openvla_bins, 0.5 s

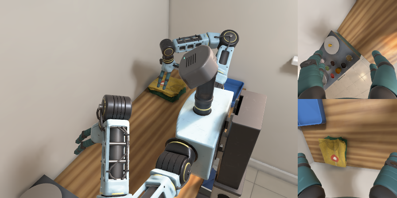R 120 -124 1326, 13 60 79, -55 71 -45, 112, tips 19 -94 113, 19 95 113, -19 93 114, -19 -95 113. L -161 158 746, -35 61 71, 93 15 33, 112, tips 19 66 131, 19 -66 131, -19 -66 131, -19 67 131. Base. Camera 987, -4 -77 -63

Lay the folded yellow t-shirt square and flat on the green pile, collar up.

done
